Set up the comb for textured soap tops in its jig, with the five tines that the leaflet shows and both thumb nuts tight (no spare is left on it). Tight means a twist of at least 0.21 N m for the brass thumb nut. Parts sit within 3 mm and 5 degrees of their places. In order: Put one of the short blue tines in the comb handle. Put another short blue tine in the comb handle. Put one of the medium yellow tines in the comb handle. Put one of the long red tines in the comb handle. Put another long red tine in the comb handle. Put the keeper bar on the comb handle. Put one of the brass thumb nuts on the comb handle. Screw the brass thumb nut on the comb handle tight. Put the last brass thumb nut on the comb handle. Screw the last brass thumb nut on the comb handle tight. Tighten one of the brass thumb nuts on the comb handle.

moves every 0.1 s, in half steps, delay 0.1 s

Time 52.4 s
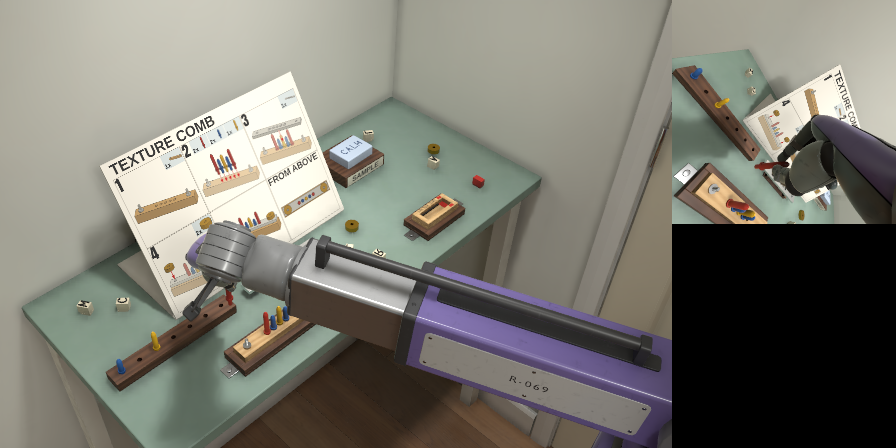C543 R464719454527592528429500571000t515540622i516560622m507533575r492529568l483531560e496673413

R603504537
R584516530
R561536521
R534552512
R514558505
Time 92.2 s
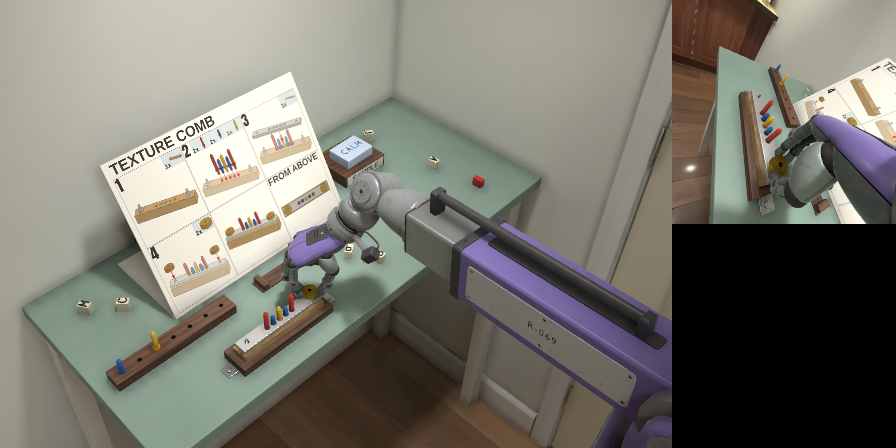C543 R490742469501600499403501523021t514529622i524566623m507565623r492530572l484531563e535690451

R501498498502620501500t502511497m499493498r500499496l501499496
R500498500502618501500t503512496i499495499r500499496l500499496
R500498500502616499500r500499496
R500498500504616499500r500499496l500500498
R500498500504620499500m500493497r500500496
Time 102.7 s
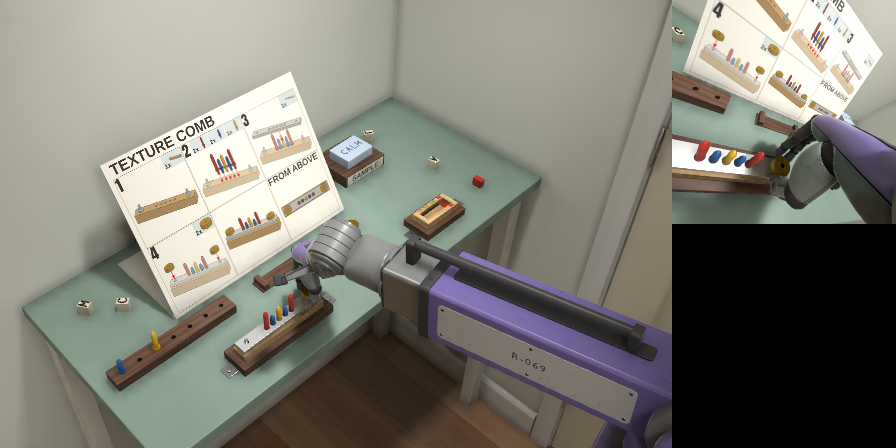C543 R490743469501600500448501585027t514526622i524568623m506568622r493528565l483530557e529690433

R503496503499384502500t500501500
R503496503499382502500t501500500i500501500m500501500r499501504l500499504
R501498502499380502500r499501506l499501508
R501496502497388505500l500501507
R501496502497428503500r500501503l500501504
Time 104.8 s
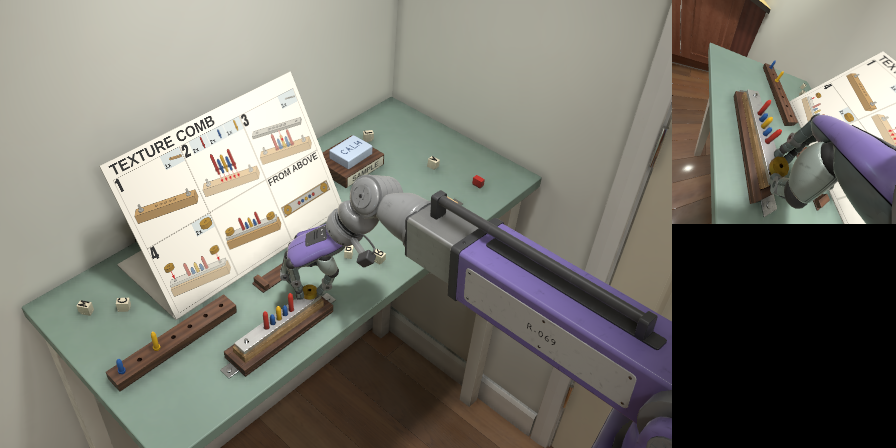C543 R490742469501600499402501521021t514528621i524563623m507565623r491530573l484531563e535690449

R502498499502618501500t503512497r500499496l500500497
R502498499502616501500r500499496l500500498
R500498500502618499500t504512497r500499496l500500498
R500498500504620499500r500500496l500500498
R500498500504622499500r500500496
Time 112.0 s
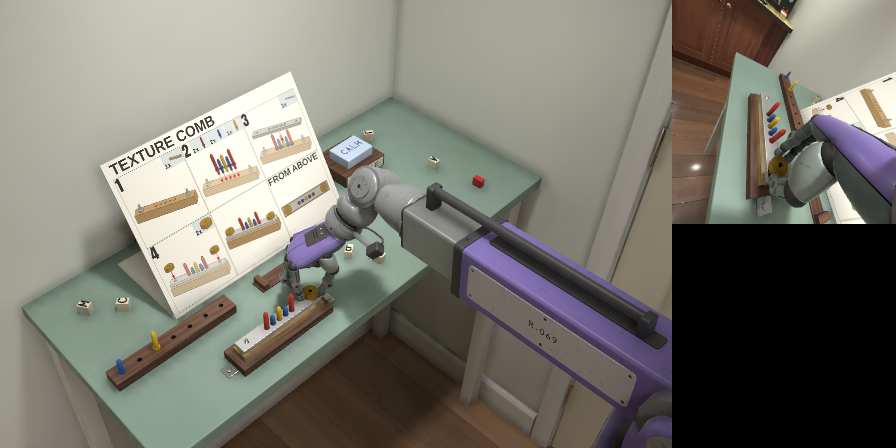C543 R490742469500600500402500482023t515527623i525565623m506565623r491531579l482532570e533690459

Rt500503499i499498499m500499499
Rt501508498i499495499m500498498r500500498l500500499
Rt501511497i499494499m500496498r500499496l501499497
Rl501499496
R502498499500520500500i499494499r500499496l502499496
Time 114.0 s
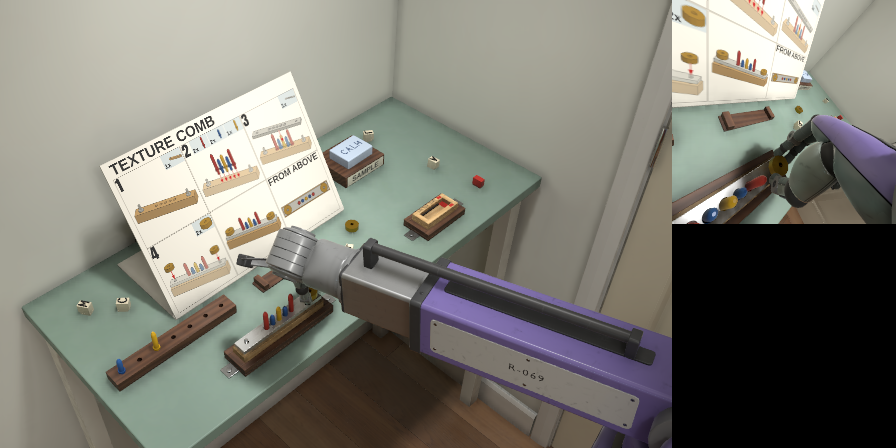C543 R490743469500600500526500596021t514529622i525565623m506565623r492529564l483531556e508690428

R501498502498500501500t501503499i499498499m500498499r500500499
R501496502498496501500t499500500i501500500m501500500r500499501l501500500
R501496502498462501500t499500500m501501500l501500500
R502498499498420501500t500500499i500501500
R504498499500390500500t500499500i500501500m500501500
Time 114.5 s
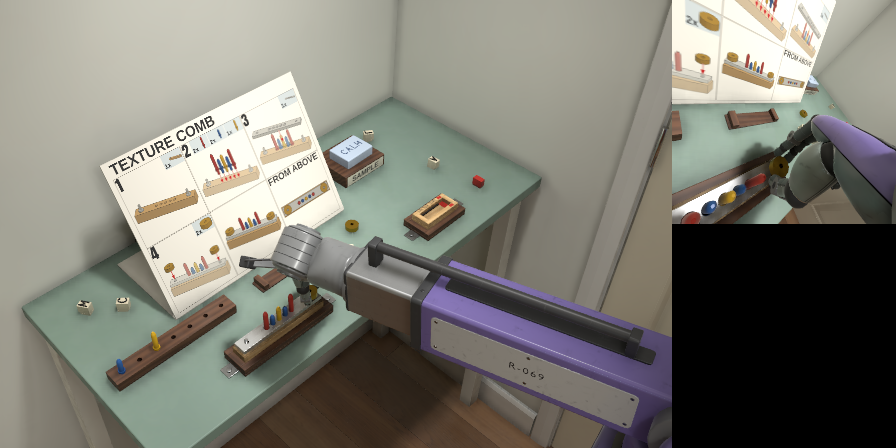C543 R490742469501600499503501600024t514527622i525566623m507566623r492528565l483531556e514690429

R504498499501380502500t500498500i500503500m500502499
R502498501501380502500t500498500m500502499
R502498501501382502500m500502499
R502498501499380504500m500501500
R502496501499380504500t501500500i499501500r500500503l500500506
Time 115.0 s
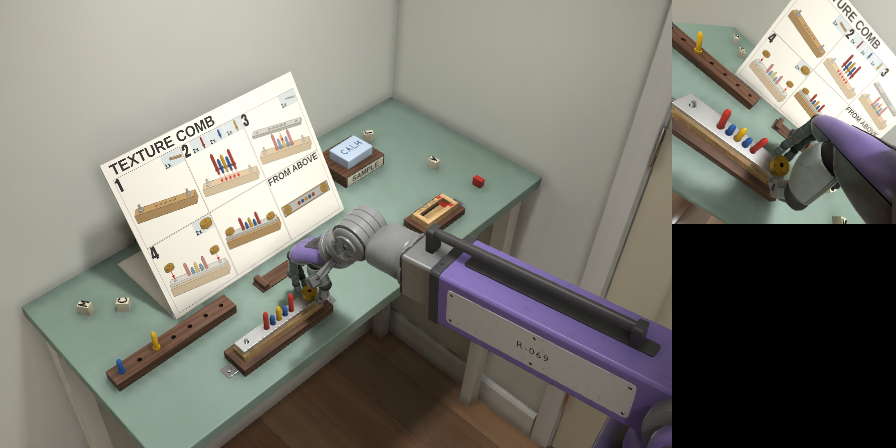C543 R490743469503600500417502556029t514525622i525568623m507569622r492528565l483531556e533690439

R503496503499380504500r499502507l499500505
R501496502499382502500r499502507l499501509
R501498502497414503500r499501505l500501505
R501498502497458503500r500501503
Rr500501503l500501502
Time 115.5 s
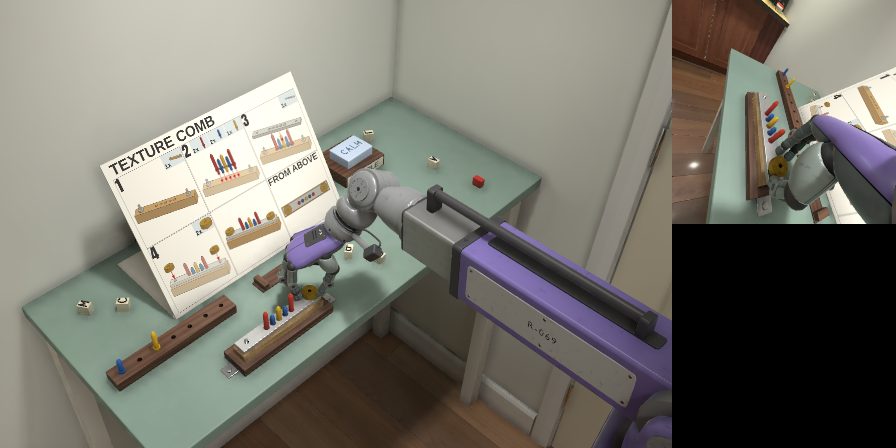C543 R490742469500600501402500482029t514525622i524569623m507569623r492530574l483531565e533690458

Rr500501503l500501502
R502498499r500501503l500501505
Rt501502500i500496500m500498500
Rt501505500i500494500m500495500
Ri500494499l500500502
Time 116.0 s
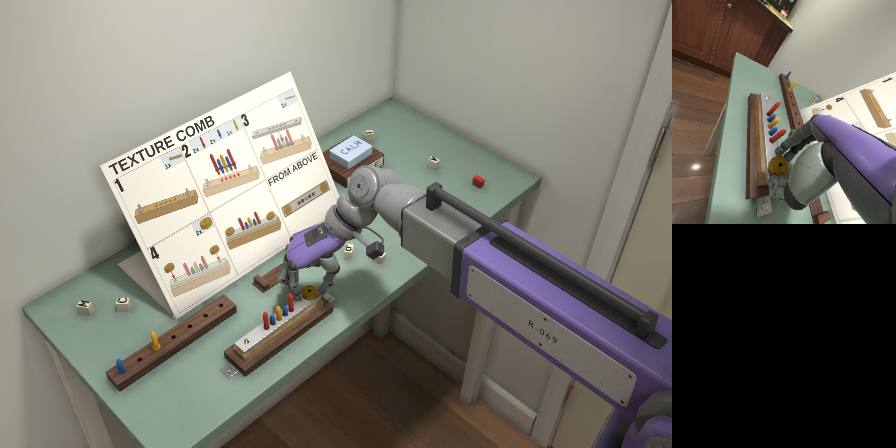C543 R490742469500600500402500482025t515527622i524566623m507567623r492531578l482532570e533690459

Rt500504500i500497499m500495500
Rt500503499i499497499m500499499l500500501
Rt501508497i499495499m499497498r500499497l500500498
Rt501512496i499492499m499495498r500499496l501499496
Rr500499496l502499496
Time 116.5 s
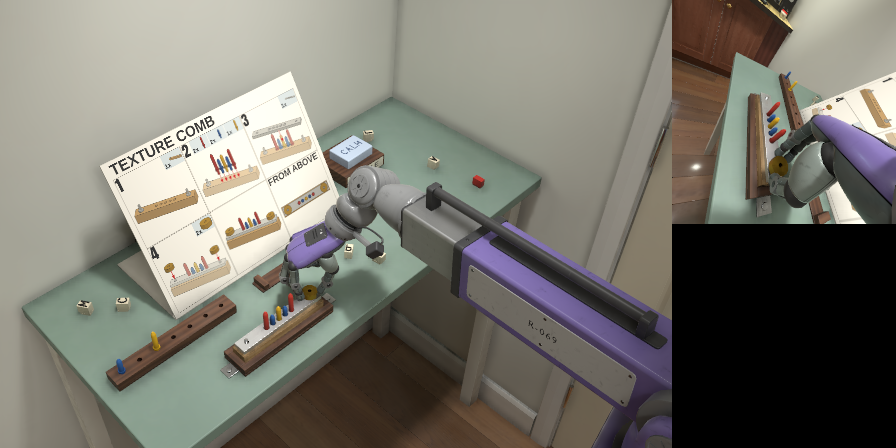C543 R490742469500600500402500482021t515529621i524565623m506566622r492531576l482532568e533690459

R502498499500516500500r500499496l502500496
R502500499499558498500m500495498r500499496l501500496
R502500499501596498500r500499496l501499496
R502498499502616499500r500499496l501499496
R502498499502618501500i498493498r500499496l501500496
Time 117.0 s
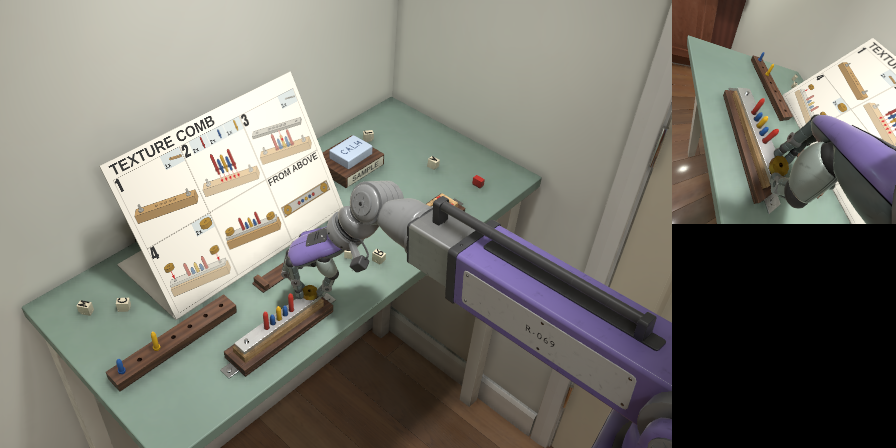C543 R490742469502600499406502534020t514529621i525564623m506565622r492529571l484530561e534690446

R502498499502618501500t503511497r500499496l500500497
R500498500502618499500r500499496l500500498
R500498500502618499500r500500496l500500498
R500498500504620499500
R500498500504622499500
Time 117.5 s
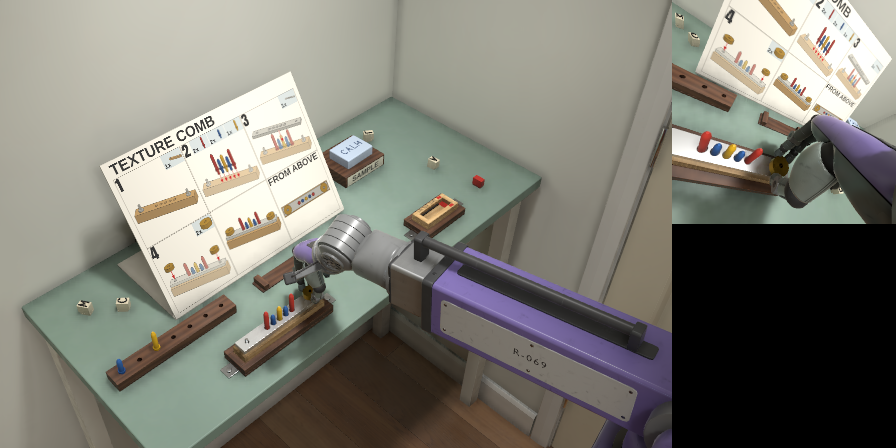C543 R490742469500600498476502597020t514529621i524564623m506565622r492528566l484531557e522690430

R500498500503610497500r500500497
R501498502501568498500
hold
hold
R502498499
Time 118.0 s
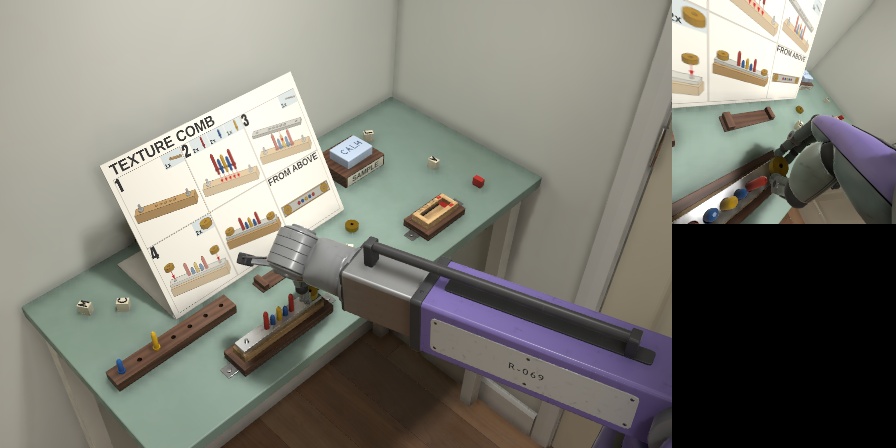C543 R490742469500600500526500597020t514529621i524564623m506565622r492528564l483531556e508690429

Rt503510497m500496499
Rt502505499i499497500m500498500r500500499
R502498499500498500500t500499500i500501500m500500499r500500501
R502498499500468500500m500501500r499500500
R502500499500424500500t500499500r500500499
R504500499500392500500t500499500i500501500m500501500r500500499
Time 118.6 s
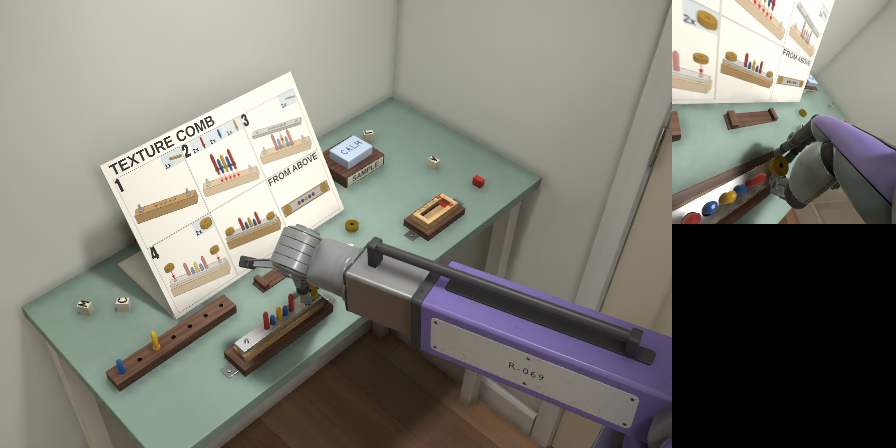C543 R490743469501600499504501600024t514527622i524566623m506567623r492528565l483531556e514690428

R504498499501382502500t500498500i500502500m500501500
R504496501501382502500t500499500i500503500
R502496501501384504500i500502499
R502498501499384504500i500499499
R502498501499382502500
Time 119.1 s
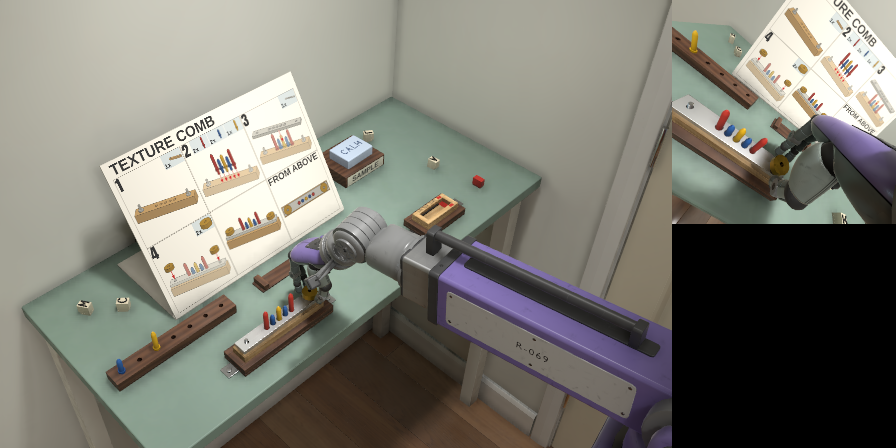C543 R490743469502600500419501559027t514526622i524568623m506568623r492528565l483531556e533690438

R503496503499380502500
R501496502499380502500m500500499
R501496502497408505500
R501496502497450503500
Ri500501500m500500501r500500503l500500502
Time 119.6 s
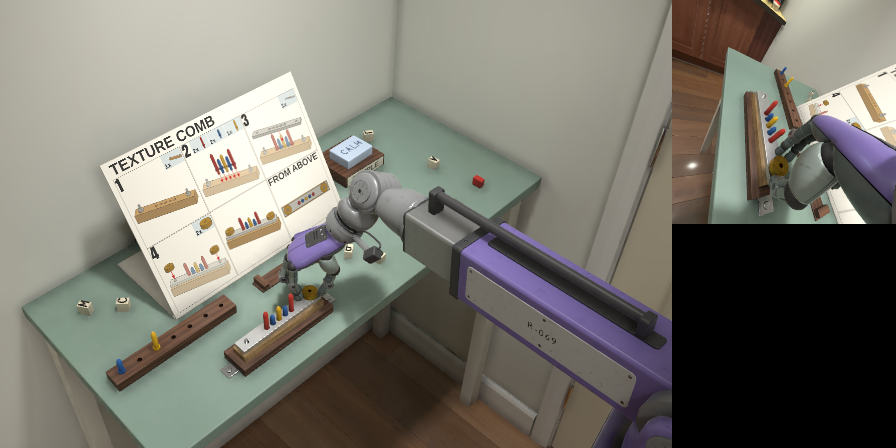C543 R490742469500600501401500483027t514526622i524567623m506568622r492528565l483531556e533690458

Rt501500500m500501501r499502508l499500508
Ri499502500r499502508l499500507
Rt501502500i499500500m501499500r499503509l499502512
Rt501504500i499497500m501496500
Rt500504500
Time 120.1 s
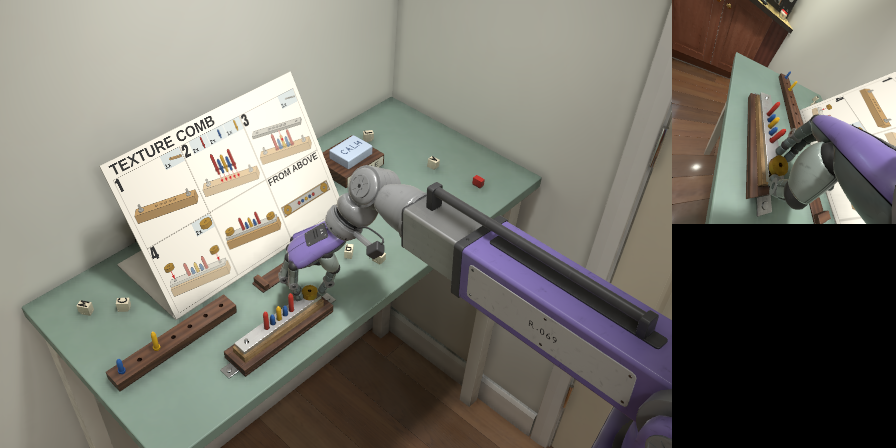C543 R490742469500600500402500482024t515528622i523567623m507567623r491531578l482532570e533690459

Rt500504500i500497500m500495500l500501502
Rt500501500i500501500m499499500
R502500499t501506498i500499499m499497498r500499498l501500499
Rt501511497i499496499m500495498r500499496l501499496
Rt501511496l502499496
R502498499500510500500i500495500m500494498r500499496l502499496
R502500499500550500500r500499496l502500496
R501500498502590499500t501510497r500499496l501499496
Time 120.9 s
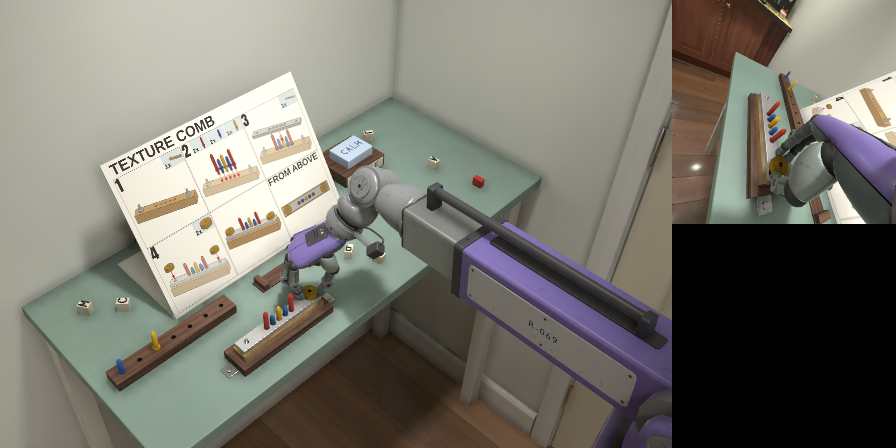C543 R490742469501600500400501493021t515530621i524566623m506566623r491530574l483531564e534690456

R501500498502614499500i499496499r500499496l501499496
R501498498502620499500r500499496l500499496
R500498500502618501500t502510497r500499496
R500498500502616501500i499495499r500499496l500501498
R500500500502616499500r500500496
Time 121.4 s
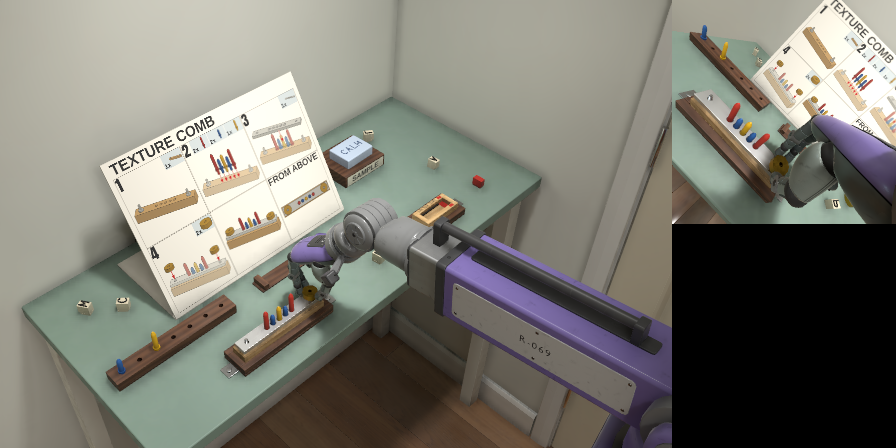C543 R491743469500600499438501578021t515530621i524566623m506566623r492529568l483530559e530690434

R501500502502620499500r500500496l500501499
R501498502503622497500
R501498502503614497500r500500496
R501498502503578497500
hold
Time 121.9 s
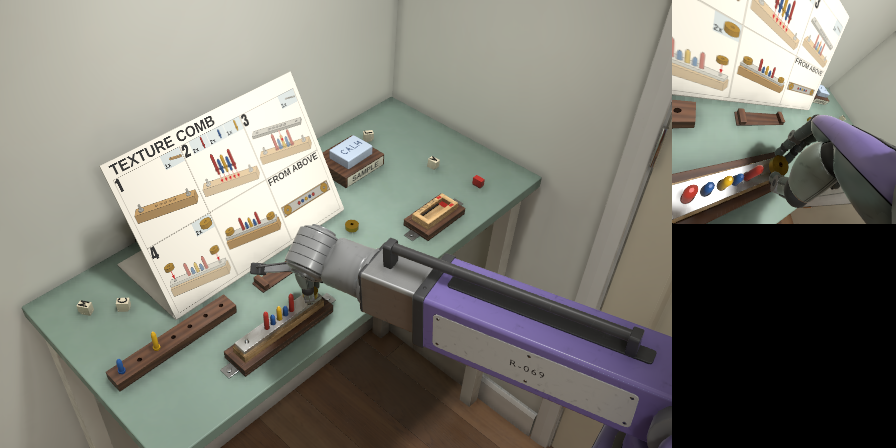C543 R490743469500600500523500597021t515530621i524566623m506565622r492529565l483531557e509690428

hold
hold
Rt501508498i499497499m500496499r500500499l501500500
R502498501498492501500t500503500i500499500m500499500l501500500
R502498501498454501500t500499500i500501500m500501500r499500500l500500501
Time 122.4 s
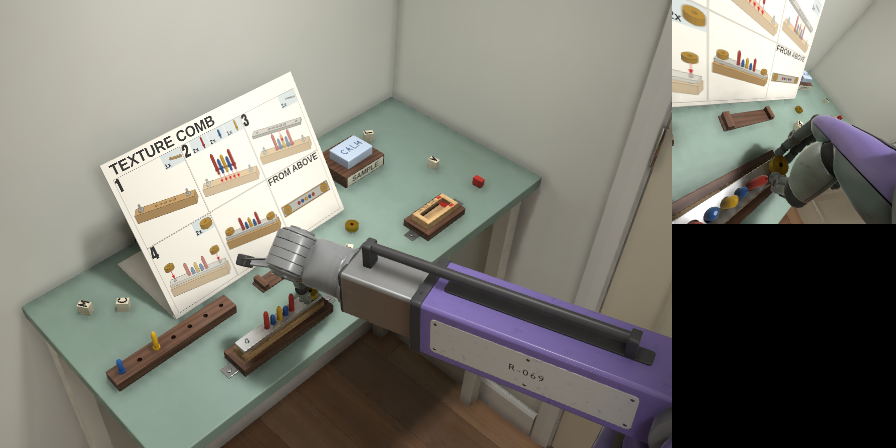C543 R490742469501600500522500597022t515529622i524566623m506566623r492529564l483531556e508690429

R502498501498412501500r499500500l500500501
R502500499501388502500i500501500m500501500r500500499
R502498499501380502500t500499500i500501500m500501500r500500499
R502498501501382502500i500501500
R502496501501384502500
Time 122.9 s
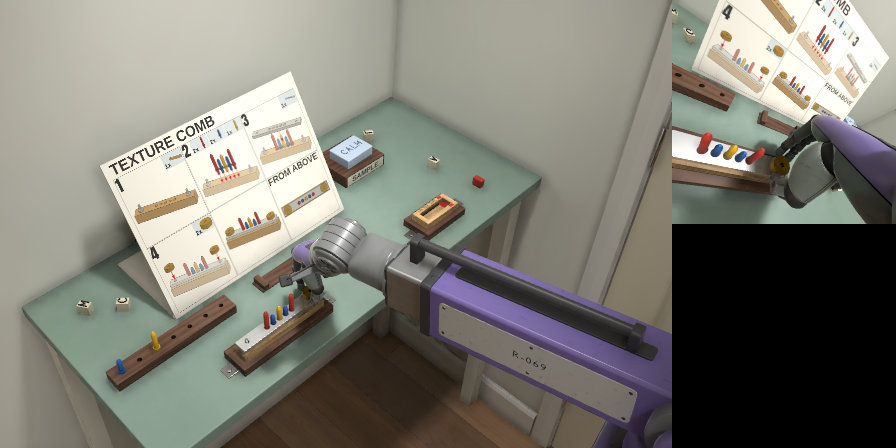C543 R490743469502600499443502582026t515527622i524568623m506568623r492528565l483531557e528690433

R502498501499384504500
R502496501499382504500m500501500r500500502l500500502
R502496501499380502500
R501496502499384502500r500500503l500500502
R501498502497418503500t500499500i500501500r500501504l500500502
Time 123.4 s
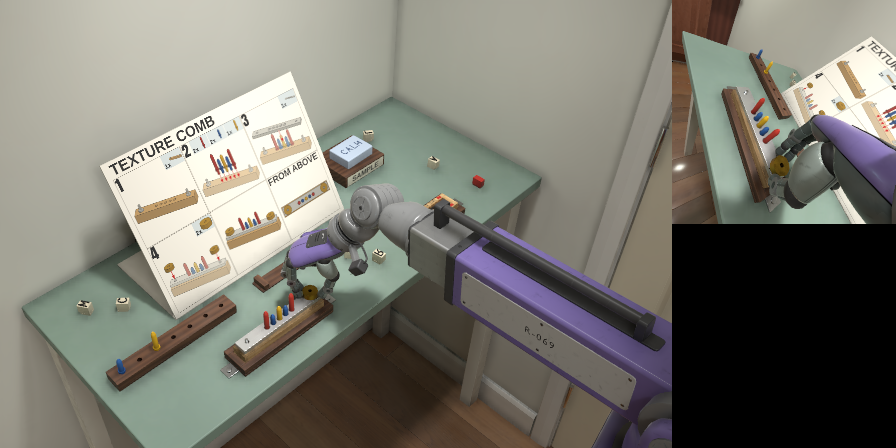C543 R490743469502600501400502498026t515527622i524568623m506569623r492528567l482531558e534690454

R501498502497462503500r500501506l501499506
Rr500501505l500501506
Rr500501504l500501506
Rr500501503l500501502
Rt500503500i500498500m500497500r499502504l500501506
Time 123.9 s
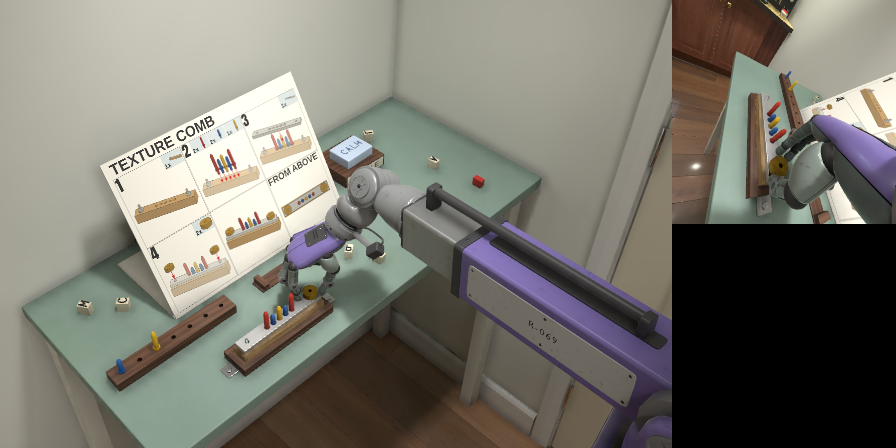C543 R490743469500600500402500482028t515526622i524569623m506569623r492530575l482531566e533690459

Rt500504500i500496500m500495500
Rt500504500i500496500m500495500
Rt500499500i500496500m500495500
Rt500502499i500499500m500498499
Rt501508498i499498499m500497498r500499498l500500499
Rt501513497i499496499m500495498r500499496l501499497
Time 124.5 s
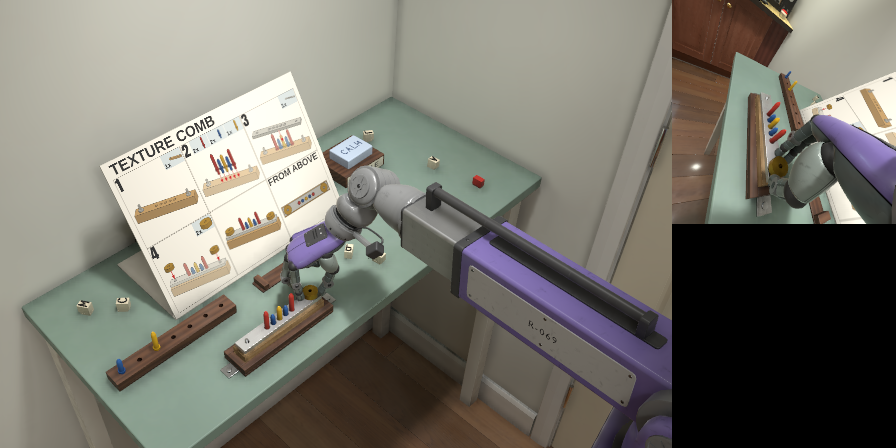C543 R490743469500600500402500482022t515528622i524566623m506565623r491531578l482532569e533690459

R502498499t501513496i499495499m500494498l502499496
R502498499500520500500r500499496l502500496
R502498499500562500500r500499496l502500496
R501500498500600500500r500499496l501499496
R501498498500618500500r500499496l501499496
R501498498502620499500i499494499m499493498r500499496l500500496
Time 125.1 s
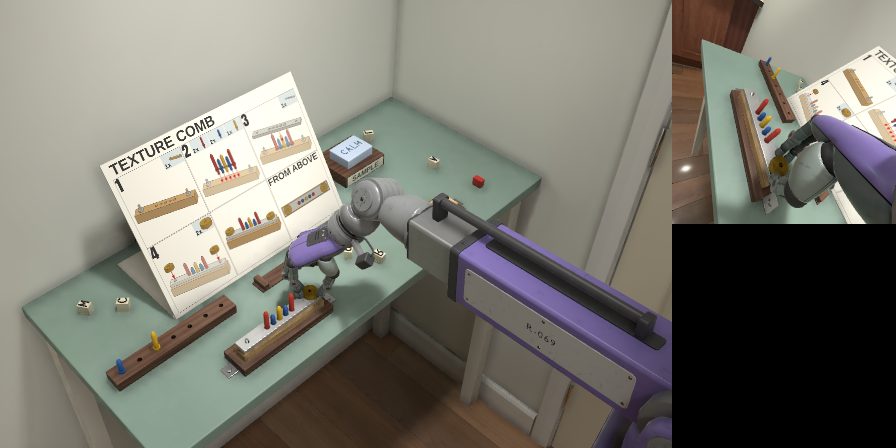C543 R491743469501600499407501537021t514529621i524566623m507565623r491530572l484530561e535690445

R500498500502616499500t502511497r500499496
R500498500504616499500r500499496l500500498
R500498500502618499500r500500496l500501498
R500498500504620499500r500500496
R500500500504620499500
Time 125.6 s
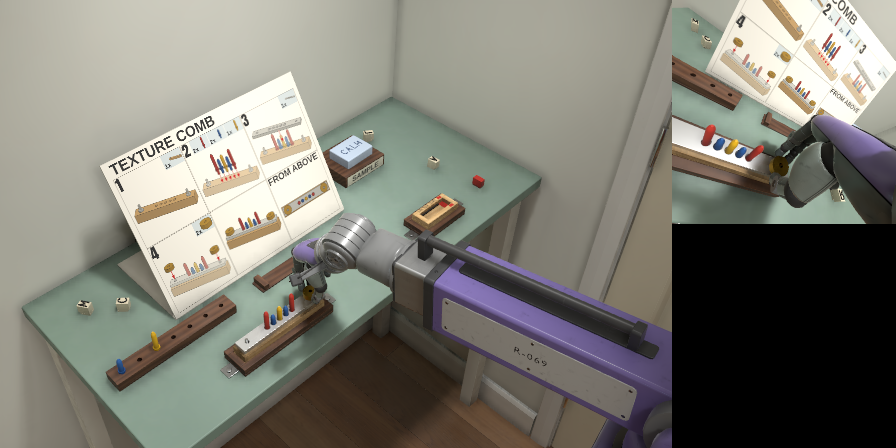C543 R491743469500600498469502595021t515529622i523565623m506565623r491529567l483531557e521690429

R500498500504606499500r500500496
R501498502501564498500
hold
R502498501499504498500
R502498499
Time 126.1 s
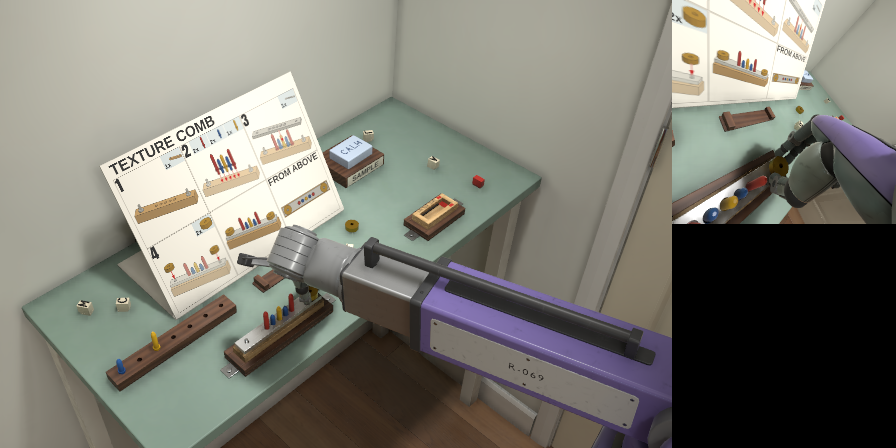C543 R490743469500600500526500596021t515529622i523565623m506564623r492529564l483531556e508690429

hold
Rt502510497i500496499m500495498
Rt501504499i500498500m500498499r500500499
R502498499500496500500t500499500i499500500m500501500r500500501l501500500
R501500502500464500500i499500500r499500500l500500499
R501500502500424500500t500499500i500501500r500500499l499500500
R504500499498398501500t500499500m500501500r500500499l500500501
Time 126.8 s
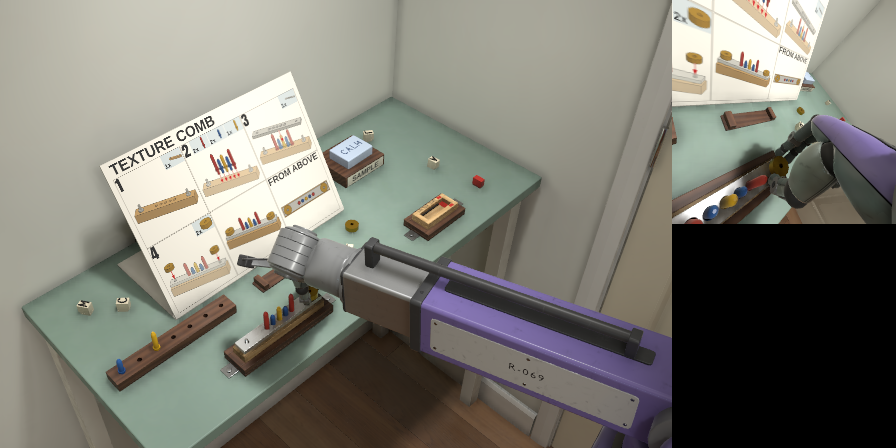C543 R490743469501600500512500599024t515527622i523566623m506566623r491529565l483531556e514690428

R504498499499390502500t500498500i500503500m500503500r501500500
R504498501501388502500t500498500i500503500
R502496501501388504500t500499500r500500501l500500502
R502496501501388504500m500501500r499501505l500499505
R503496503499388502500r499501506l500499508
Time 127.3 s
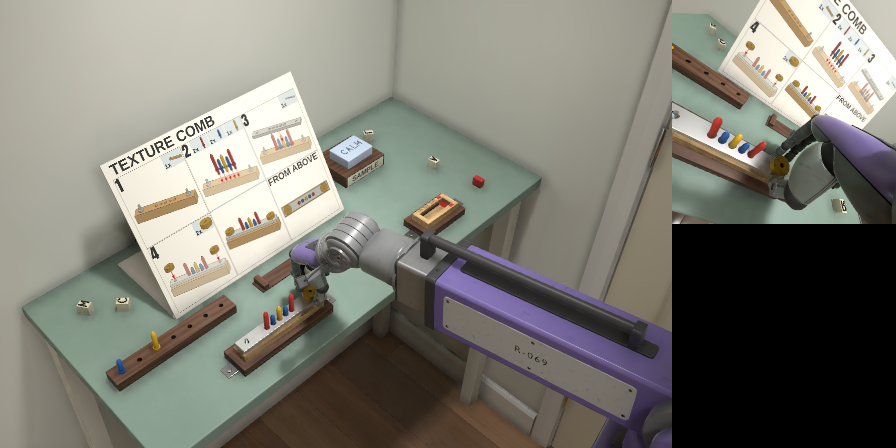C543 R490743469502600500428501570029t515525622i523569623m506569623r492529566l483531557e532690438

R503498503499386502500l500500506
R501498502499388502500r500501503l500500506
R501496502499420504500r500501503l500500505
Rr500501503
R502498499498490501500r500501503l500501502
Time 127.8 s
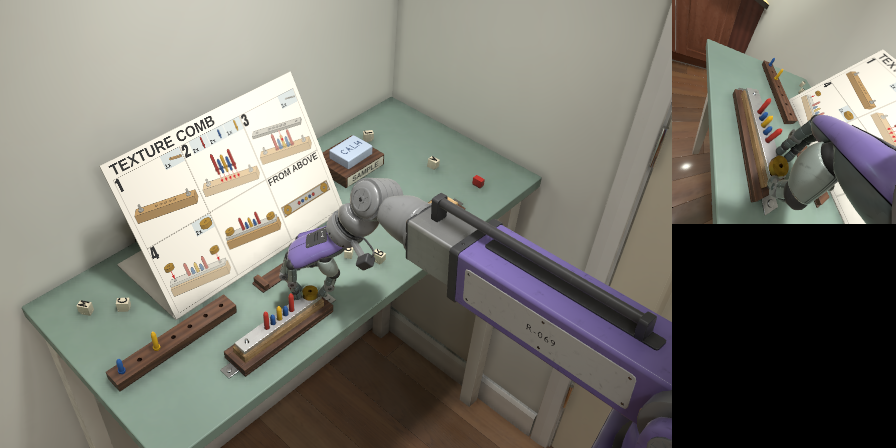C543 R490743469500600501400500495029t515525622i523569623m506569623r491531575l482530567e534690455

R502498499498498501500r500501503l500501502
Rl500501502
Rr500500501l500501503
Rt500503500i500495500m501496500l500501502
Rt500505500i500493499m501494499
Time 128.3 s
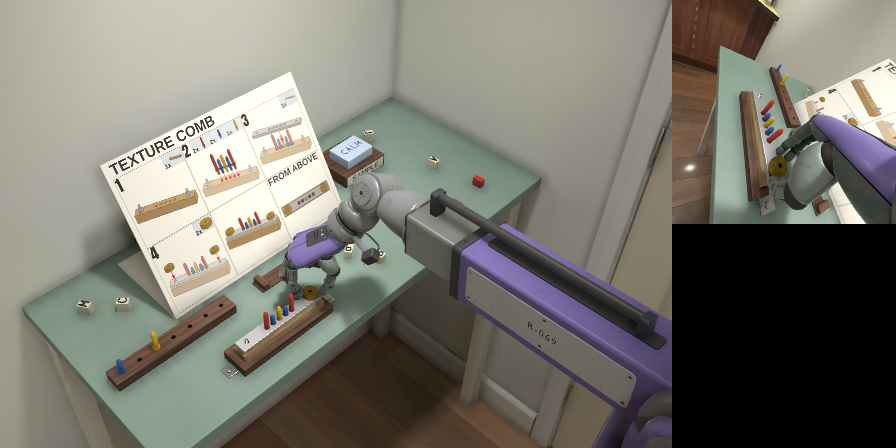C543 R490743469500600500400500494029t515525622i523569623m506569623r491532578l482532570e534690456

Rt500505500i500492499m500494499
Rt500499500i500498500m500494500
Rt501504498i500497499m500498499
Rt501510497i499495499m500497498r500499496l501500498
Rl502499496
Rr500499496
R502498499500516500500m500496499r500499496l502499496
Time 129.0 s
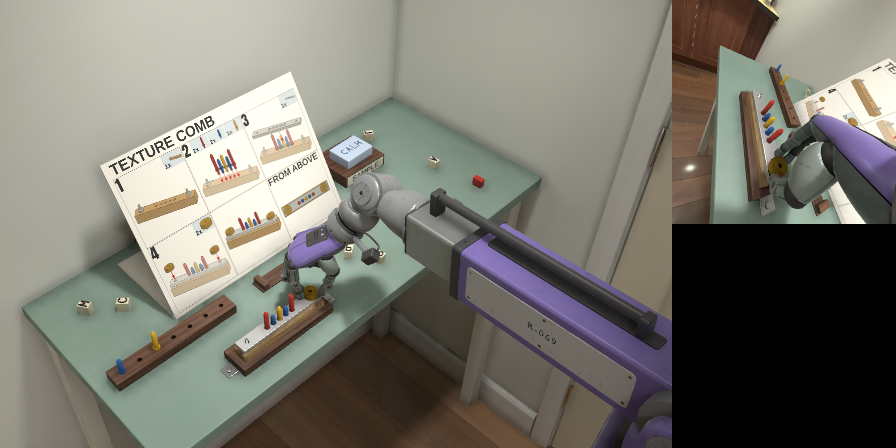C543 R490743469500600500400500494022t515528622i524564623m506564623r492531575l483531567e534690456

R502500499500554500500r500499496l501499496
R502500499499590498500r500499496l501499496
R501500498500610500500t502510498i499494499r500499496l501500496
R502500499502614499500t502511497m499495498r500499496
R501498498502612499500t503511497i499493499m499494498r500499496l500500498
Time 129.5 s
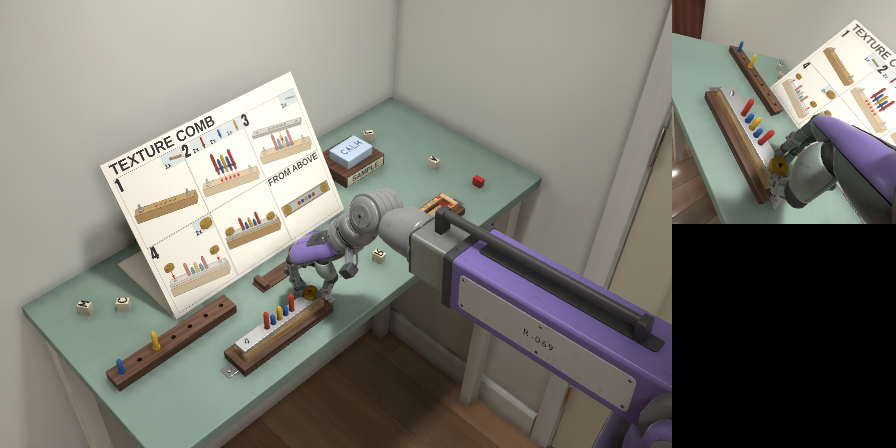C543 R490743469501600499414501552021t514529622i524565623m507565623r492529570l484530561e533690439

R499500498502612499500r500499496l500500498
R500500500504612499500r500500496
R500500500504614499500r500500496l500501499
R500498500502614499500
R500498500501598498500
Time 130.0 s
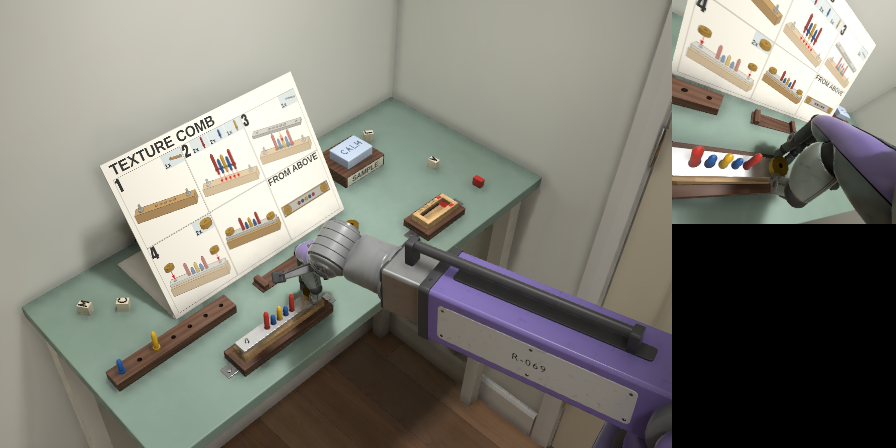C543 R491743469499600499491501600020t514529622i524564623m506564623r492529566l483531557e516690428

R500498500501560498500
hold
hold
hold
R500500500t502507498i499496499m500497499l501500500
